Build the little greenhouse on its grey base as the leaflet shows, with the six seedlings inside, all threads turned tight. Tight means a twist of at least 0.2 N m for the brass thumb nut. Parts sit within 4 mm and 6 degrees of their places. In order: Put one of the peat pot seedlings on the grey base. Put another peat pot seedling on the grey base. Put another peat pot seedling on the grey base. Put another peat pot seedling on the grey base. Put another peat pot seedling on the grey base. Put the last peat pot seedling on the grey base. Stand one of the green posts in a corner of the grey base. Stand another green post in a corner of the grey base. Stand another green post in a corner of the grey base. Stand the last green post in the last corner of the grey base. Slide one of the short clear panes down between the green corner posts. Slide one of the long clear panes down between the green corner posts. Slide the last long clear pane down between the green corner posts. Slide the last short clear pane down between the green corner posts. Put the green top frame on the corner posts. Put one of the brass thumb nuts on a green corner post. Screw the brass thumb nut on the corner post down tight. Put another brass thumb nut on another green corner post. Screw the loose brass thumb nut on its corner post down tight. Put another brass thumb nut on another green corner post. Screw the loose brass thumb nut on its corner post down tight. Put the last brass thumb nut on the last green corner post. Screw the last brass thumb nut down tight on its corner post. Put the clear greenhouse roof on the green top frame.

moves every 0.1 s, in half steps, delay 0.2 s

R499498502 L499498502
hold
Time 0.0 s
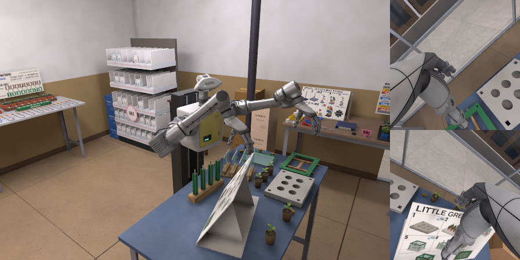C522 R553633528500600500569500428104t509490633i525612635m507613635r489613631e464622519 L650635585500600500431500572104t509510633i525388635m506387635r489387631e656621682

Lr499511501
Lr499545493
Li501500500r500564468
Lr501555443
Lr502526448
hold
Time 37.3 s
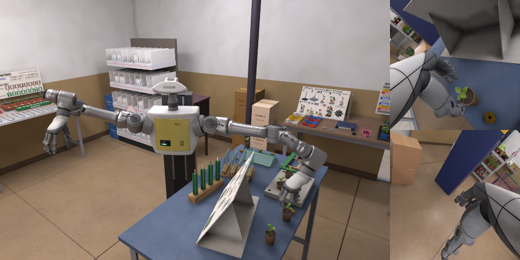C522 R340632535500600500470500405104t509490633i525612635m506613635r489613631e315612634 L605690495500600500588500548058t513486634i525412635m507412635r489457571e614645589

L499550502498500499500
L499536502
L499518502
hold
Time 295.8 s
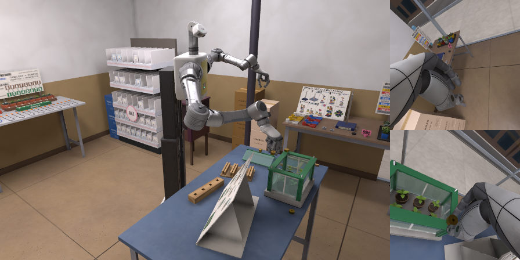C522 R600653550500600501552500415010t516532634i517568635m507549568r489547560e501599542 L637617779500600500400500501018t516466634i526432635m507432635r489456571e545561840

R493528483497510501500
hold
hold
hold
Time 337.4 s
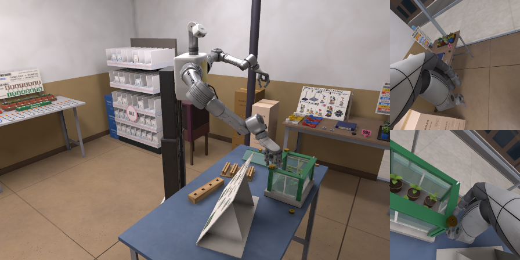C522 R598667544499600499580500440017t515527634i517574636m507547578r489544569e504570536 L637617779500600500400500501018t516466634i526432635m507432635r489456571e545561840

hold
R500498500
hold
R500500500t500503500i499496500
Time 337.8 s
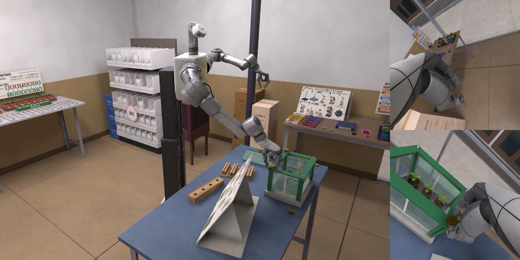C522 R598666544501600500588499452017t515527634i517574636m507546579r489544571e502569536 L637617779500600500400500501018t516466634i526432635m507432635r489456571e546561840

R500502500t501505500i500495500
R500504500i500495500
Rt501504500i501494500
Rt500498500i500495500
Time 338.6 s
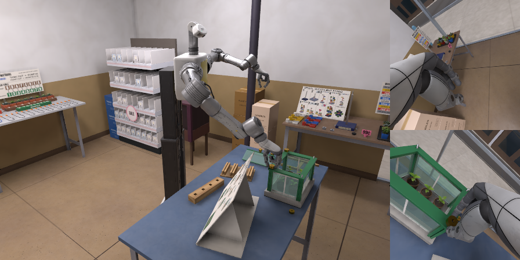C522 R598667544501600500587499451010t515531634i517567636m507547580r489544571e502569536 L637617779500600500400500501018t516466634i526432635m507432635r489456571e545561840

R499498502500544500500t502520493m500500496r500500497e523512503
R499498502500566500500t502520494m500500497r500500497
R499498502499580502500t502520494m500500497r500500497
R499498502501584503500t502520494m500500497r500501497
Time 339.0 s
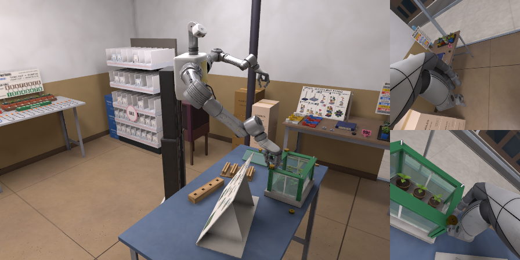C522 R598667544501600501563500423008t516532634i517567635m507547575r489544566e506572537 L637617779500600500400500501018t516466634i526432635m507432635r489456571e545561840

R499498502499588502500t502520494m500500497r500501497e563538517
R499498502499588502500t502520494m500500497r500501497
R500498500499588502500t502520494m500500497r500501497
R500498500499588502500t502520494m500500497e569534527
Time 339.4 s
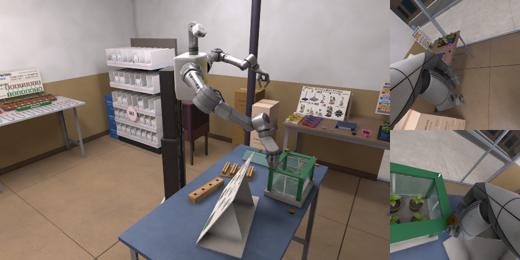C522 R598667544501600501512501401008t516532634i517567635m507547572r489545563e517580540 L637617779500600500400500501018t516466634i526432635m507432635r489456571e546561840

R499498502498588504500t502520494m500501497r500501498
R499498502500570504500t502520494r500501499
R499498502501534503500t502520494
Rt502520494m500501499
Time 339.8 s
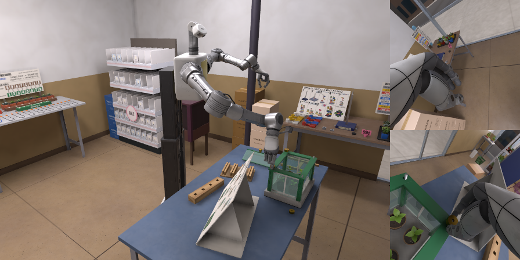C522 R598667544501600501453501412009t516532634i517567635m507548568r489546561e529586545 L637617779500600500400500501018t516466634i526432635m507432635r489456571e545561840

Rt502520494
R498498499t502520494
Rt502520494
Rt502520494
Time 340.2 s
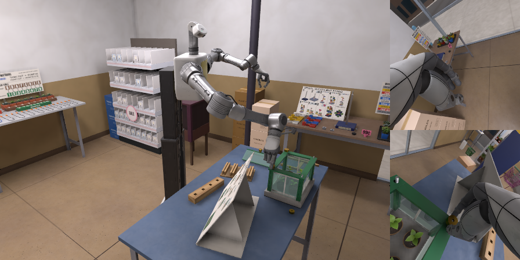C522 R598667544500600501450501413009t516532634i517567635m507549568r489546560e530587545 L637617779500600500400500501018t516466634i526432635m507432635r489456571e545561840

Rt502520494
Rt502520494
R498500499t502520494
Rt502520494
Rt502520494
Rt502515496i502486496
Rt500505499i500495499
R498498499t500499500i500501500
R498496499500498500500
R498494499500492500500t500499500i500501500
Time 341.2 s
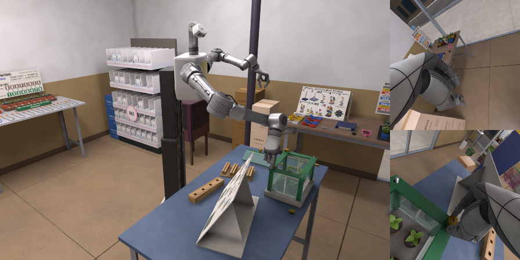C522 R598667544500600501450501413011t515531634i517568636m507549568r489546560e530587545 L637617779500600500400500501018t516466634i526432635m507432635r489456571e545561840

R498494499500470500500
R498496499499444497500t500498500i500503500
R496498500499426497500t499496499i500504499e455472479
R496500500500414500500
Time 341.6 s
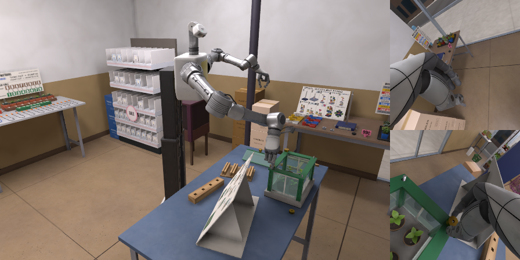C522 R598667544500600500478500402014t515529634i517570636m507549568r489546560e526585543 L637617779500600500400500501018t516466634i526432635m507432635r489456571e545561840

R497498501500408500500i500502500
R497498501501408498500t500500501i500501500m500499505r500498504e439462479
R496500500502408496500t500501501m500499506r500499506
R496498500502410496500i499501500m500500506r500499506
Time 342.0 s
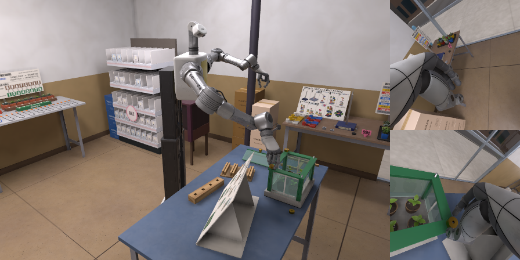C522 R598667544499600500536500407019t515526634i517573635m507548568r489546561e514577539 L637617779500600500400500501018t516466634i526432635m507432635r489456571e545561840

R496498500501414498500t500501500m500500507r500499506
R496498498501422498500m500499506r500499505e467468494
R496498498502450496500
Rm500500502
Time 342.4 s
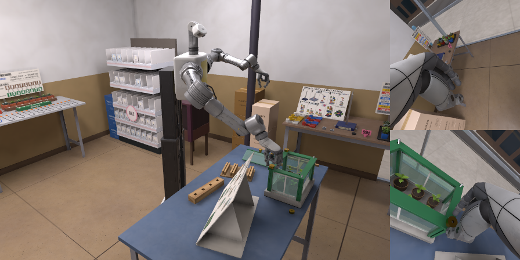C522 R598667544500600499587500451017t515527634i516574635m507547578r489544570e504570536 L637617779500600500400500501018t516466634i526432635m507432635r489456571e545561840

R497498501503498499500m500500502
hold
hold
hold
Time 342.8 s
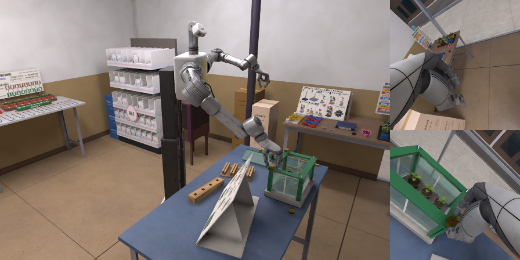C522 R598667544500600500589500453017t515527634i516574635m507547580r489544571e502568536 L637617779500600500400500501018t516466634i526432635m507432635r489456571e546561840

hold
hold
R499500502
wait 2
R497498501
hold
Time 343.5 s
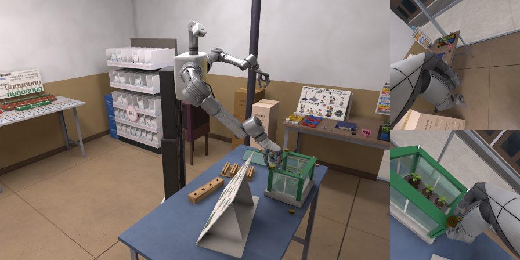C522 R598667544500600500588500453016t515528634i516574635m507547580r489544571e502568536 L637617779500600500400500501018t516466634i526432635m507432635r489456571e546561840

Rt501504500i500498500
R496502500500498500500t501506500i500496500
hold
R496500500t501505500i500496500
R497500501500502500500t500502500i500496500
R497500501500506500500i500499500
R497498501500520500500t501508498i501493498m500500499r500500499
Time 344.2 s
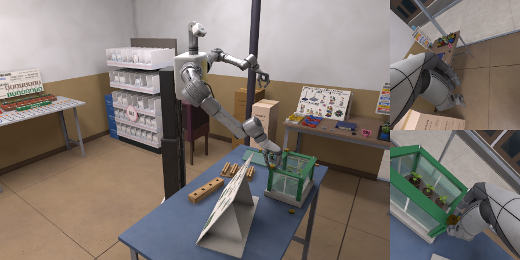C522 R597667544500600500589500454010t516533635i516571635m507547580r489544571e502569536 L637617779500600500400500501018t516466634i526432635m507432635r489456571e546561840

R497498501500544500500t501516495i502486496m500500496r500500497
R499500502500566500500t502521493i503481494
R500500500500580500500t502520493m500500496r500500497e545530508
R499498502499586502500t502520493i503481494m500500497r500500497
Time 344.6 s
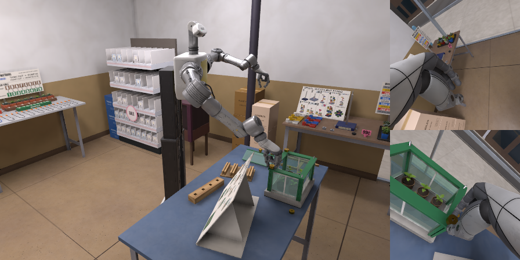C522 R597667544500600501576500435008t516534634i517569635m507547578r489544569e505572537 L637617779500600500400500501018t516466634i526432635m507432635r489456571e546561840

R499498502499588502500t502520494m500500497r500500497
R500498500499588502500t502520494m500500497r500501497
R500498500499588502500t502520494m500500497r500501497e567538524
R499498502498588504500t502521493i502482494m500500497r500501497
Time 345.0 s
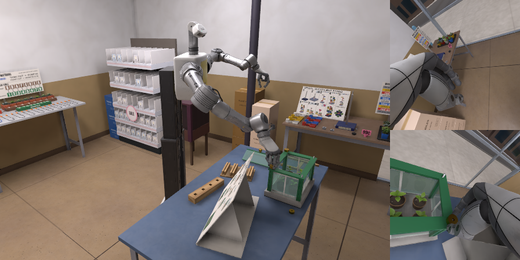C522 R597667544501600501514501401007t516534634i517568635m507547574r489544565e516580540 L637617779500600500400500501018t516466634i526432635m507432635r489456571e546561840

R499498502498588504500t502521493m500500497r500501497
R499498502499568502500t502521493m500500497
R498498499499534502500t502521493m500501497r500501498
Rt502521493r500501499
